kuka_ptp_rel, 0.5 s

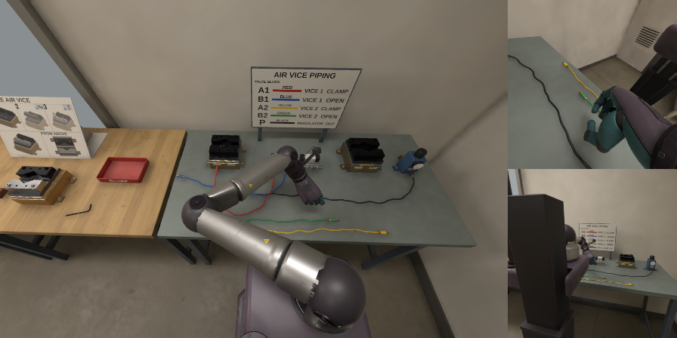R joints -61 97 -80 106 57 77 122, 417 -80 87, 19 -35 -92, -88 -47 0, 6, tips 17 32 106, 18 62 108, 7 44 74, -10 40 66, -21 39 59. Torso joints 805. Base. Head 2 54. Camera 15 158 821, 59 2 -81, 3 -100 0

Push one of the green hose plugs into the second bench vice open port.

PTP_REL {A1 6.97, A2 1.94, A3 2.69, A4 2.57, A5 3.14, A6 2.36, A7 5.11}
GRIP(6.1)
